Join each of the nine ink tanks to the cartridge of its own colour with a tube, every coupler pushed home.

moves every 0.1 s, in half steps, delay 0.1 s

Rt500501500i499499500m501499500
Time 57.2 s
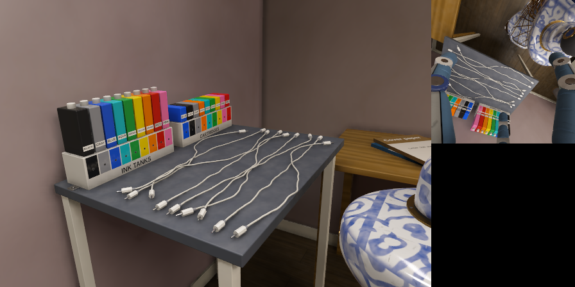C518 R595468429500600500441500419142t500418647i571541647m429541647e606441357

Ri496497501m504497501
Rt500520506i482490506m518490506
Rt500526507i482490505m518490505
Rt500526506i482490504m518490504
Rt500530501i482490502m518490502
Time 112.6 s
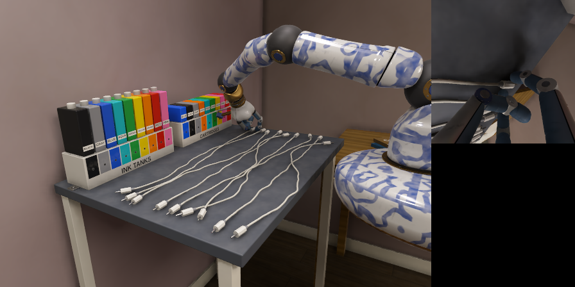C518 R532583553536582544552443564026t500529602i515509647m485509647e545502459

Ri491494498m510494498
Ri491494498m509494498
Ri491493497m510494497
Ri490493496m511494496
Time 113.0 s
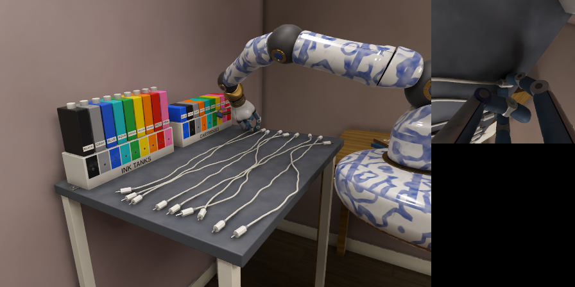C518 R532582553536582545552443564021t500529602i512507648m488506648e545502459

Ri490494496
hold
hold
R499486497500490500500
R499468497500480500500
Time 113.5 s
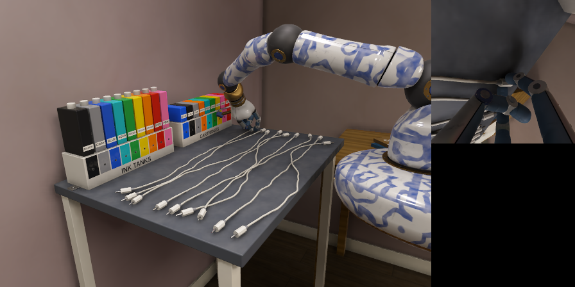C518 R532581553535582546550442565019t500529602i512504649m489503648e545500458

R501458498500472500500
R499462497500466500500
R497466497500462500500
R495466496500462500500
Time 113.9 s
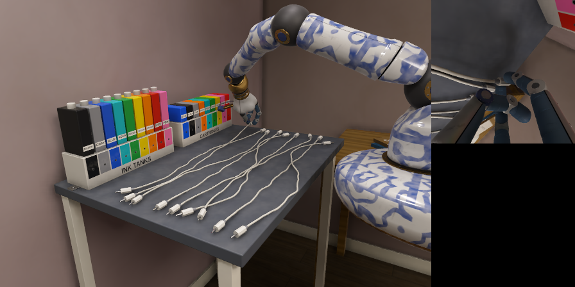C518 R531574553523582553533442575019t500529602i512502648m489502648e548488453

R495466496500464500500
R494470493498464499500
R492470492498464499500
R490472494499464502500
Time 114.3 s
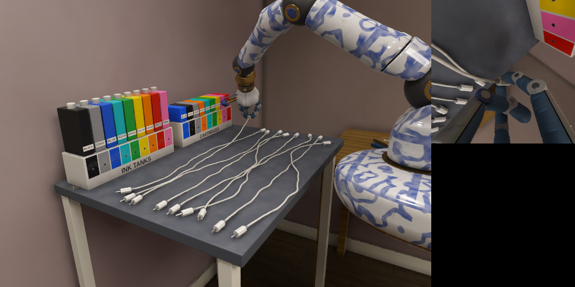C518 R529567552509582557511443581019t500529602i512502648m489502648e554477451

R486474492499462502500
R483476489500462500500
R479480487500464500500
R476486486499464502500
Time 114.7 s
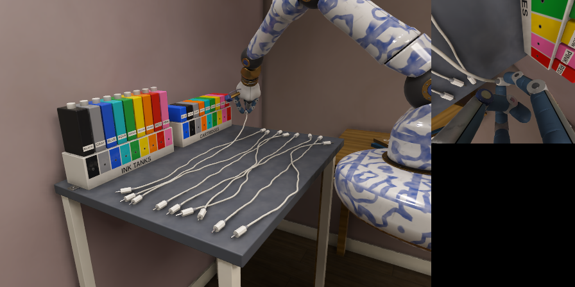C518 R525562549493582557489442581019t500528602i512502648m489502648e562469452

R476490486497462501500
R476492486498462499500
R476496486500464500500
R474500485499464502500
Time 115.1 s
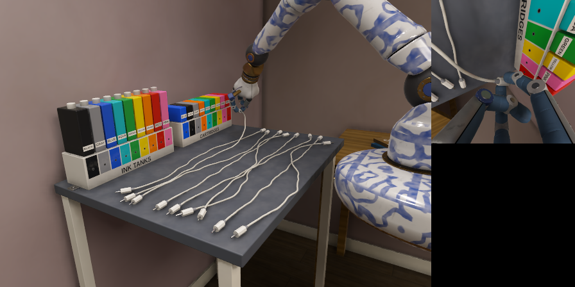C518 R519560546478582553467443575019t500529602i512502648m489502648e571465456

R473502487499462502500
R474506489500462500500
R474512494500462500500
R476518496497462501500
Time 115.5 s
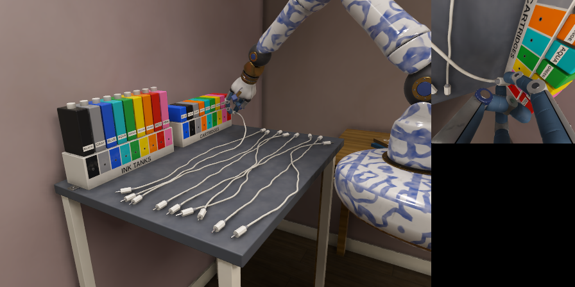C518 R514561544466582546450443565019t500529602i512502648m489502648e577464462

R478522500497462501500
R480526502499464502500
R480532507499470502500
R481534509499478502500
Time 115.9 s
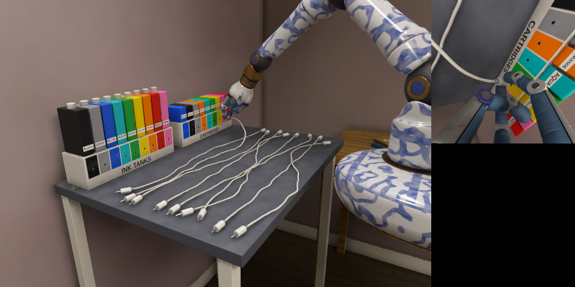C518 R508567544454582534433443548019t500529602i512502648m489502648e587472476

R488524508499488502500
hold
R501500498500498500500
hold
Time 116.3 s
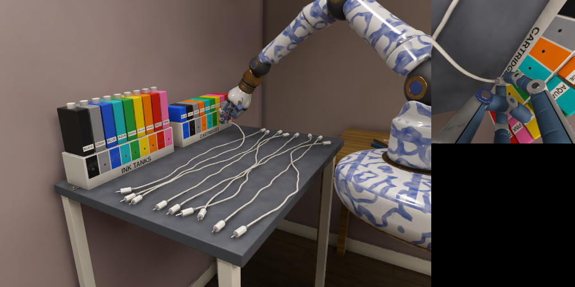C518 R507570545452582531431443544019t500529602i512502648m489502648e588476479

hold
R496500505502498501500
R491502507
R488502508499498502500
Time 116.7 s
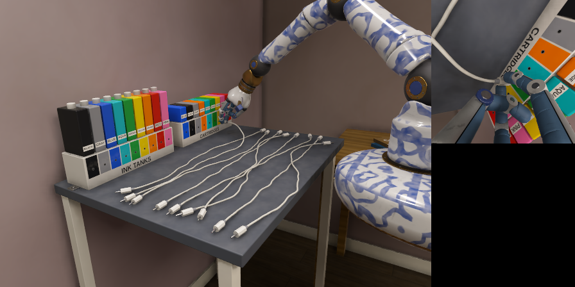C518 R506570546452582531430442543019t500528602i512502648m489502648e588477480

R488500508
R488498508
R486500507
R488500508
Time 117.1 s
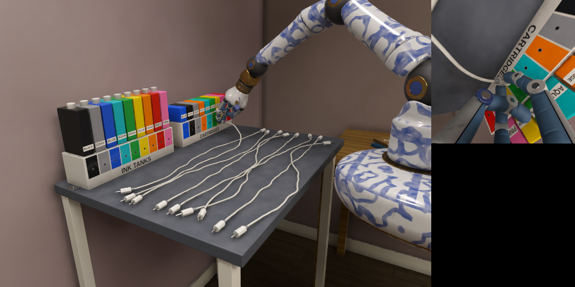C518 R503570547451582530431442543019t500529602i512502648m489502648e587480481

R492500508
hold
hold
hold
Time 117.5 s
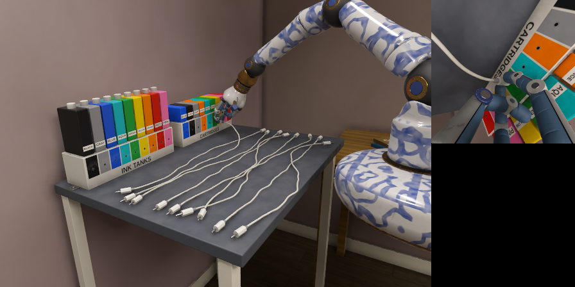C518 R502570548451582530431442543018t500529602i512502648m489501648e586480481

R497500503
R493498506
R491498507
R490500504
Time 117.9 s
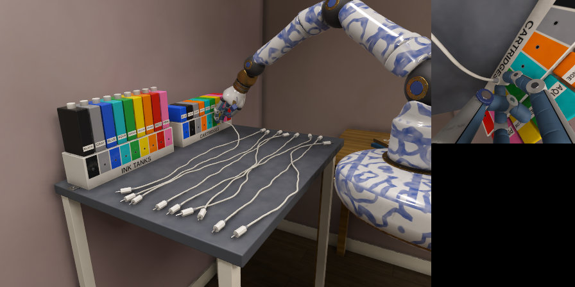C518 R501570549451582530431442543018t500529602i513500648m489499647e586481482

R492500503
hold
hold
hold
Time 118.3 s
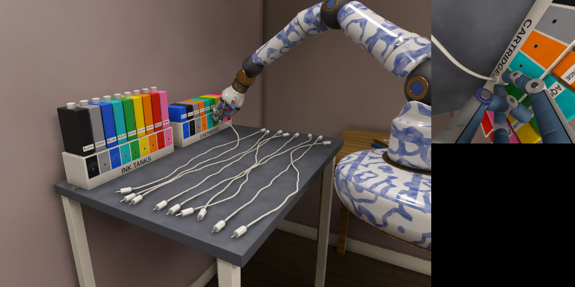C518 R500570549451582530431442543018t500529602i512499648m490498647e585482482

R494500504
R491500505
hold
hold
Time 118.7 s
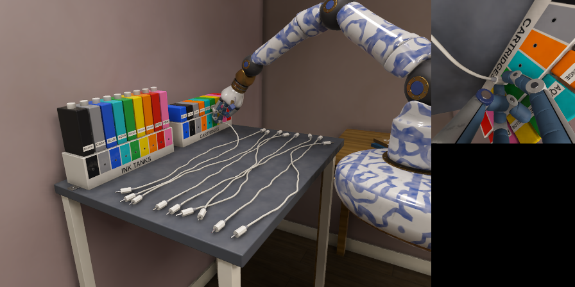C518 R500570549451582530431442543018t500528602i512499648m490498647e584482482

hold
R494500504
R491500505
hold
R495502502
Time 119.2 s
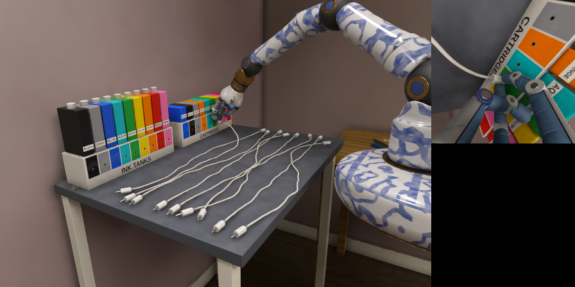C518 R499570550451582531431442543016t500529602i511499647m490498647e584483482

hold
hold
R503504497
R509504493
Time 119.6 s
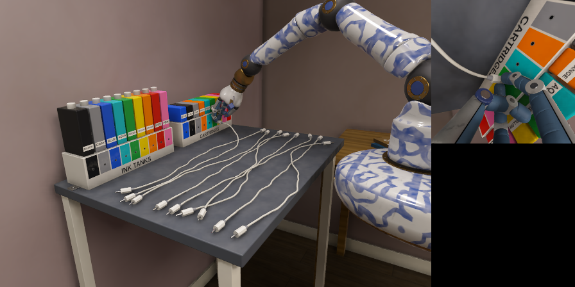C518 R499570550451582531431442543016t500529602i510499647m491499646e584483482

R509504495
R505502498t500499498
Ri493496496m509497496
Rm508497496
Ri508505500m492504500
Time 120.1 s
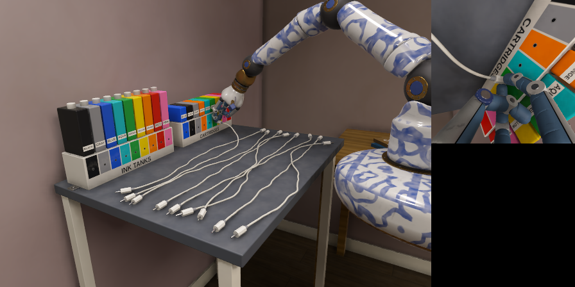C518 R500570549451581531431442543016t500528600i510503648m491503648e585482482

Ri507505500m493504500
Rt500501501i507504499m493504499
Rt500501502i508505500m493505500
Ri505504500m495505500
